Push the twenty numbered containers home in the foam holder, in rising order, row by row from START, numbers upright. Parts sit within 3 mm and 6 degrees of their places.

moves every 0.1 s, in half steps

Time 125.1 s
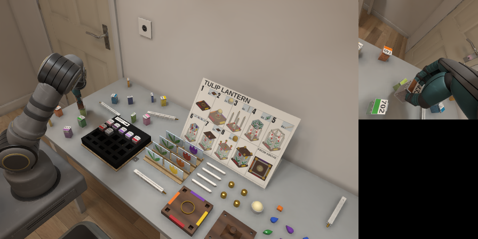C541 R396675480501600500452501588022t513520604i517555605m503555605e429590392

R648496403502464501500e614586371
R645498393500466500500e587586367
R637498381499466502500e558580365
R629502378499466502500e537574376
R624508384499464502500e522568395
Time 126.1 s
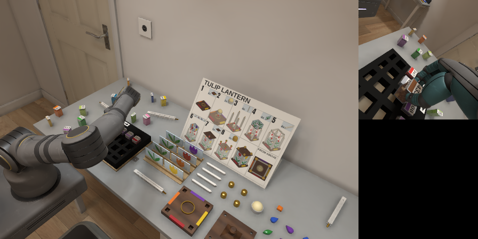C541 R440678445500600500421500561022t513520604i517555605m503555605e449616356

hold
hold
hold
R499514502501496498500
R497526500501494498500
R497530500
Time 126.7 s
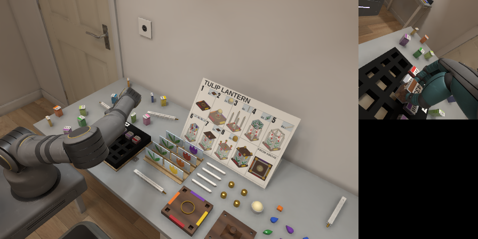C541 R440681444501600500420500560022t513520604i517555605m503555605e449616356

R499526502
R499520502
R500520500
R500526500
R500534500
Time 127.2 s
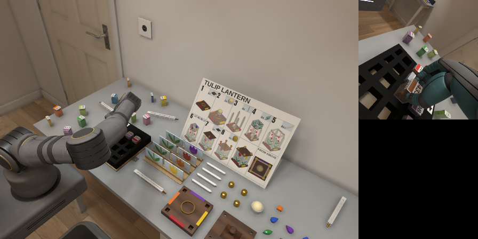C541 R440685444501600501419500559022t513521604i517555605m503555605e450618357

R500530500
hold
R501514498500500500500
hold
hold
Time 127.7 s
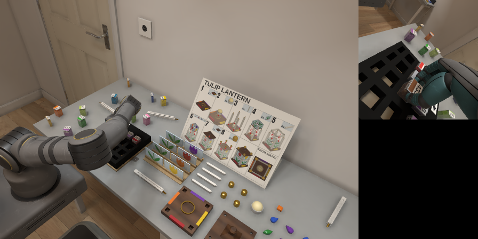C541 R440688444501600501419500559022t513521604i517555605m503555605e451619357

hold
R502502501t500512497i500493498m500496498
R502498501t500499500i500499500m500499500
R502492501i500501500m500501500
R503486500t500499500i500502500m500502500
R505474497t500499500i500502500m500502500
R511466493499500502500t500498500i500502500m500503500
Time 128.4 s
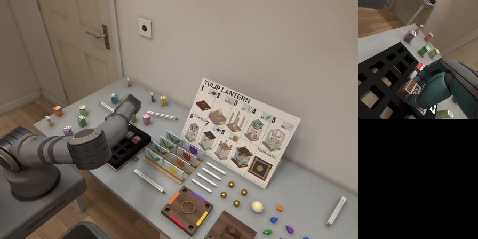C541 R440687444501600501419500559027t513518604i517558605m503558605e450619357

R524472483t500493500i500508500m500509500
R533486475t500495500
R529506479m500506500
R517520488i501502500m500501500
R505530497
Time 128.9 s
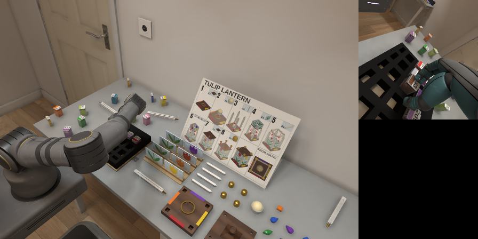C541 R444685441500600500419500559040t513513604i517566605m503566605e450619354

R501534498
R501540498e508518503
R503544500m501500501e509522505
R503538500
R501528498
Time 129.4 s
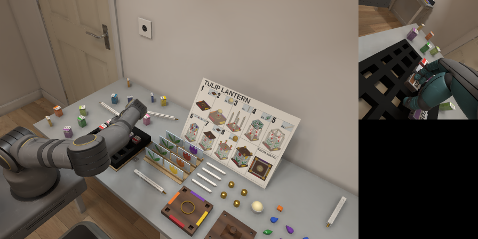C541 R445690441499600502419498559040t513513604i518566605m503566605e451622354

hold
hold
R501504498t500495500i500506501m501506501
R502490501495500496500i500507501m501507501
R510466516494506498500t500496500i500508500m500507501
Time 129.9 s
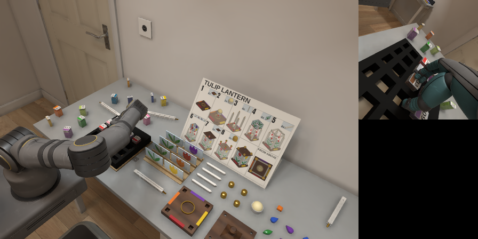C541 R445689441499600501419499559049t513509604i518570606m504570606e451622354

R520446536494518501500i500506500m500505501
R539444564495540506500i500500499m499500500
R553460585494562511500i500498500m500498499
R562480602493580515500i500497500
R567492606494588518500
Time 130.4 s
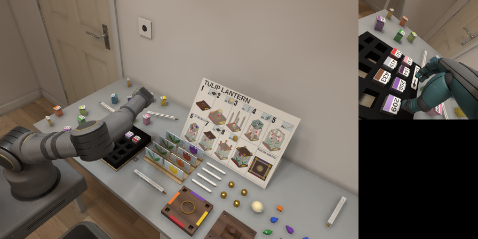C541 R453681455493600497445498583050t513508604i518571605m504571605e451617362

R568498607496592518500
R568498607499592517500e499488566
R568500607502592517500
R567500606506592518500
R568502604506594518500
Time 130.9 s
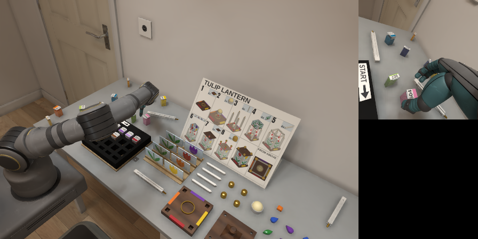C541 R467681477480598505506496600050t513508604i518570605m504571605e451614377

R566502603509594517500
R566500603512594514500
R566500603513592513500
R565500602515592510500
R565502602517594508500
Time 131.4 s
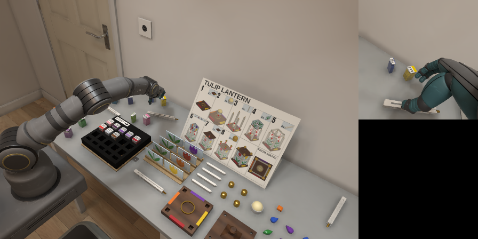C541 R480682499479594526566494575050t513508604i518570605m504571605e443609398

R561510597518594506500
R555514589520590503500
R538518568518574499500
R521520545514556496500
R510514523508534496500
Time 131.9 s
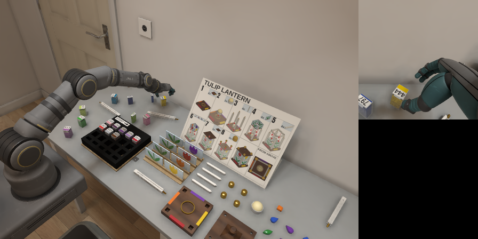C541 R489686514495590544595491529050t513508604i518570605m504571605e425616424

hold
hold
hold
hold
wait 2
R498520506t500503500i500497500m500498500
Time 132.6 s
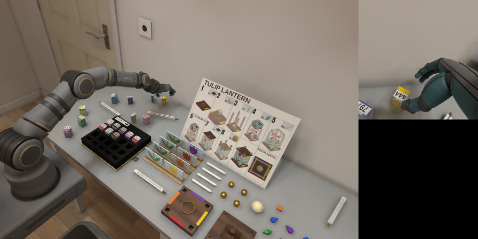C541 R489686515498589545596489525050t513508604i518570605m504571605e421618427

R494538513501502498500t500505500i500495500m500495500
R494552518t500505500i500495500
R492548519t500505500i500495500m500495500
R496536515t500504500i500495500m500495500
R497524510t500504500i500495500m500495500
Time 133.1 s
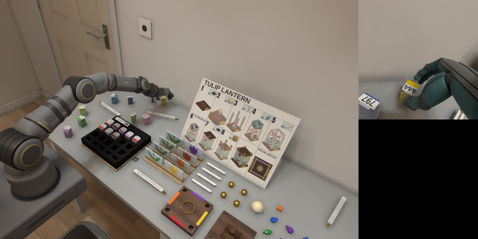C541 R488695518499589545596489524037t513514604i518563605m504564605e421626430

Rt500504500i500495500m500496500
Rt500504500i500495500m500496500
Rt500504500i500495500m500496500
Rt500504500i500495500m500496500
Rt500504500i500494500m500496500
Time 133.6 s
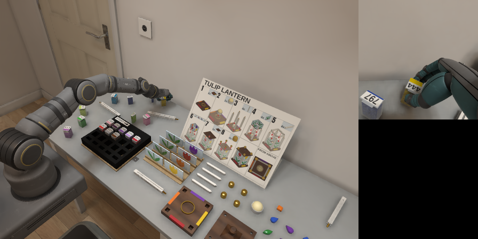C541 R488696519499589545596489524026t513519605i518557606m504558605e421628431

Rt500499500i500500499m500496500
R501496498t500504499i500496499m500499500
R500488500t501514497i500491498m500498499
R501474498499496502500t502523493i499486496m500496498
R503456500498488506500t502525492i499485494m500494497
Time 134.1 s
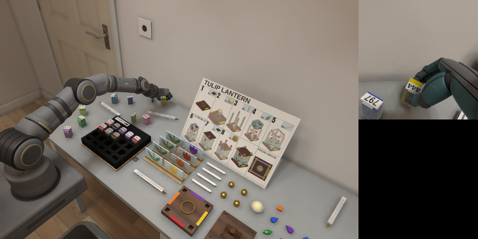C541 R488695519499589545596489524023t513520604i518555606m504556605e421627431

R499442492494470511500i499483494m500492497
R494432482492448517500
R480428467488426521500m500493498
R467426448486412524500
R452432429484406523500
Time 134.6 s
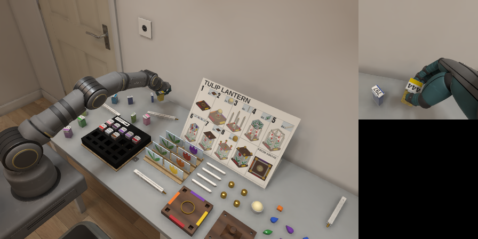C541 R485683514475591534583502556022t513521604i518555605m504556605e435621418

R440446415483404522500
R430464404482404519500
R426480401481404518500
R426490401479406514500
R429494403479406511500
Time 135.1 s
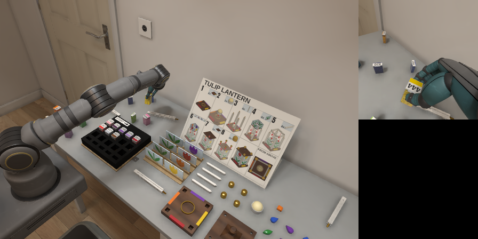C541 R470676495453588496530520593022t513521604i518555605m504556605e443620407

R433498407479408507500
R441500410481410505500
R449500416483412502500
R458500424484412500500
R466500433488414499500
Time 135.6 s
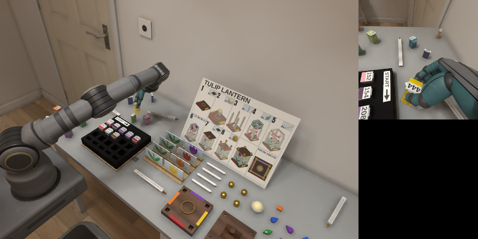C541 R459676476466585459469532590022t513521604i518555605m504556605e443620407

R473500441491416498500
R481500447496418499500
R487500454497418500500
R494500462499420502500
R498500468502422504500
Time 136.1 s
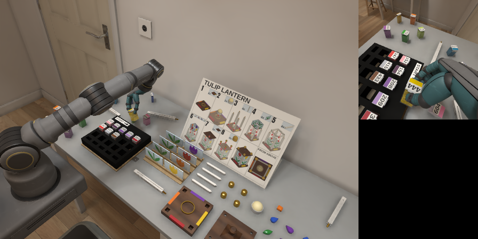C541 R456676465496583445425534557022t513521604i518555605m504556605e441620411

R499498472502424507500
R503498474504426508500
R503498477503428512500
R503498480503428515500
R498498473504430518500
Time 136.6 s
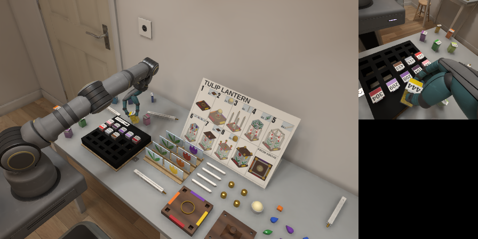C541 R457676460519585451405528512022t513521604i518555605m504556605e439621413

R491498463501430521500
R481498450500432523500e514474470
R474498439496432525500
R471500434493434525500
R468500431490434525500
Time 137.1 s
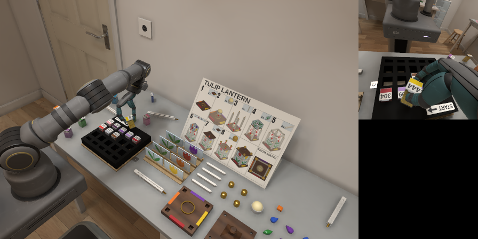C541 R454676451526589462407512465022t513521604i518555605m504556605e441615408

R468506434487436526500e496464479
R470514438483436525500e483462492
R476520450483444522500e479472507
R483522466484456518500
R491518483489470511500
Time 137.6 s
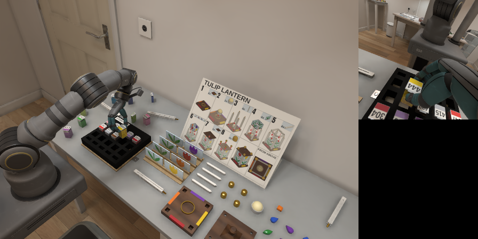C541 R448679439527590465430493429022t513521604i518555605m504556605e439609406

hold
hold
hold
Rt504523492
hold
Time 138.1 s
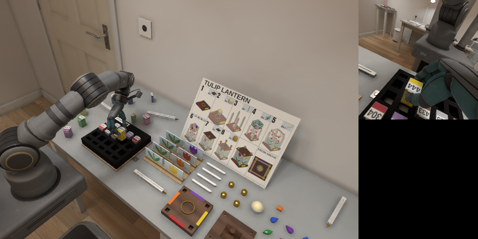C541 R448680438527589464435489425022t513521604i518555605m504556605e439610407

R501502498
R501512498503502500500
R500524497507504498500
R500528497
R501526498
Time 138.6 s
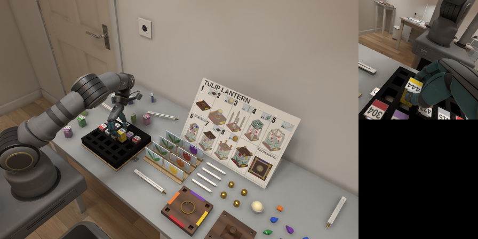C541 R448683438527590466434492425022t514521604i518555606m504556605e439610406

R501520498
R500520500
R500526500t501523492
R500534500
R501532498
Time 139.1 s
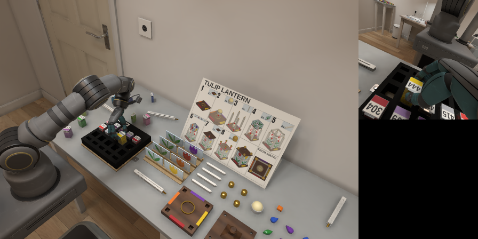C541 R448687438528590466434492425022t514521604i518555606m504556605e440612407

hold
hold
hold
hold
R501504498t500517495i499487496m500494498
R501498498502500501500t500506499i500496499m500498499
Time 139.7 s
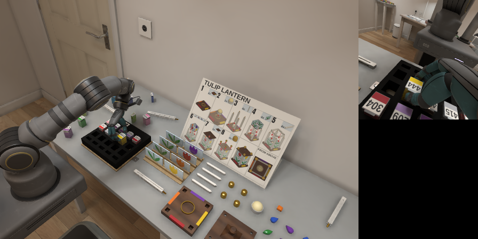C541 R448689438528590466434492425022t514521604i518555606m504556605e440613408

R501492498505500504500t500499500i500501500m500501500
R503486500512500507500t500499500i500501500m500501500
R507466501523500513500t500499500i500502500m500502500
R512452501532498518500t500498500i500502500m500502500
R518456506538498523500t500495500i500506500m500505500
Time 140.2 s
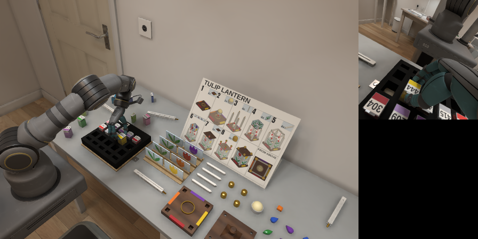C541 R448685439523594476435496424029t514518604i518559606m504560605e440608402

R523474510541498525500t500494500i500508499m500508499
R526490513541498525500t499495500m500506500
R526498513540498524500i500503499m500503500
R518504509529498515500t499499500
R509510505
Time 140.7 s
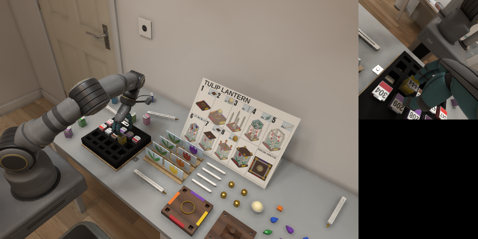C541 R452682442507600503435507424041t513513604i518566605m504566605e443605392

R503518502506500502500
R500526500502500501500
R501532498
R502540501i499501501
R503548502
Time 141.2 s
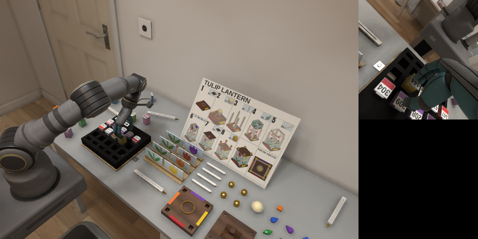C541 R452686442505600505435507424040t513512604i518564604m504565604e444607392

R503550502
R502542501m500501501
R502530501m500502501
Ri500504502m499503502
hold
Ri500505502
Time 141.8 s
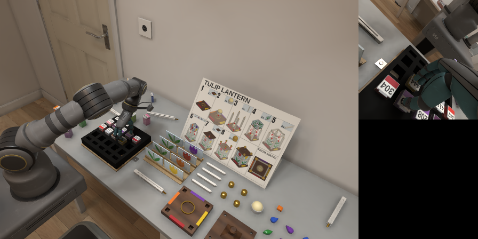C541 R452689442505600505435507424038t513512604i518563605m503564605e445609393

Ri500506501m500505502
R503516502t500496500i500512501m500510502
R503504502i500514500m500512501
R493484509501506498500i500515500m500513501
R477458520501514498500i500514500m500512501
R452446538500532497500i500505500
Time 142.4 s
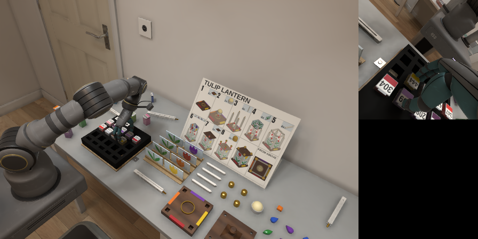C541 R451687443505600505433507426055t513509604i518577605m503576606e445608393

R431450558497558498500i500496500m500497499
R415470573492580497500i500493500m500494499
R406486581491594498500m500494499e489498524
R403496584490600500500
R403498584490604503500
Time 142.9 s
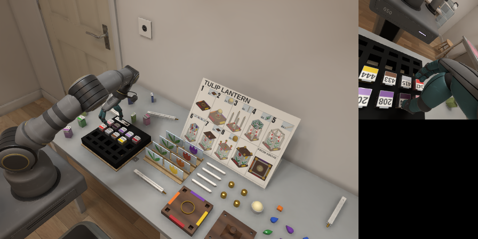C541 R435681457508600497405507468050t513508604i518571605m503571605e441606398

R403500584491604505500
R403500584491604505500
R403500584492604507500
R404500583494604508500
R404500583495604509500
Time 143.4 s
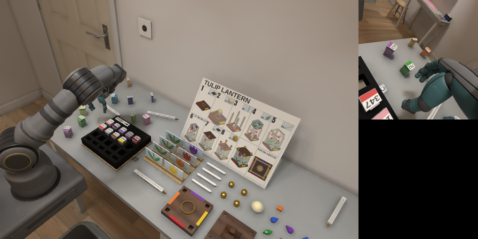C541 R415681474499599487408504539050t513508604i518571605m503571605e436602401

R406500581495604509500
R408502581497604510500
R412508576500604510500
R428514563501594508500
R448520543502576507500
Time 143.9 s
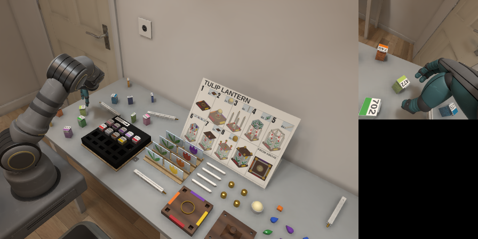C541 R396682490484598490457502590050t513508604i518571605m503571605e425594406

R473520525503550505500
R489514511502528504500
R498506503
hold
hold
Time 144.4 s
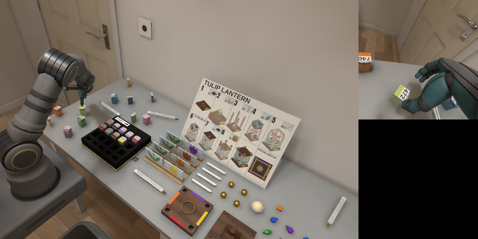C541 R392685493479598495479500598050t513508604i518571605m503571605e419592408

hold
R496522499501498498500t500505500i500495500m500495500
R491542498
R490556497t500505500i500495500m500495500
R490552497t500504500i500495500m500495500
